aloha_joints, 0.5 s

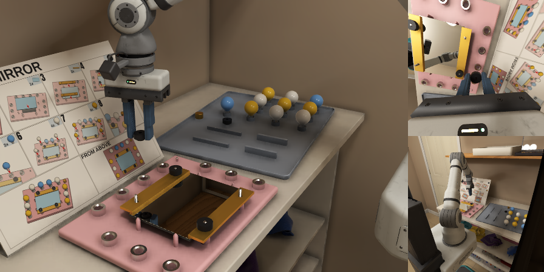R joints -29 39 85 0 55 -81, 593 294 141, 0 0 -100, 94 34 0, 25. Torso joints 510. Base. Camera 59 841 475, 52 -74 -41, -82 -58 0
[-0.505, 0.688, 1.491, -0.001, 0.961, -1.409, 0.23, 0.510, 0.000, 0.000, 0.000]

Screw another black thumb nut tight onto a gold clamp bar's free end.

[-0.640, 0.687, 1.509, 0.005, 0.943, -1.545, 0.00, 0.510, 0.000, 0.000, 0.000]
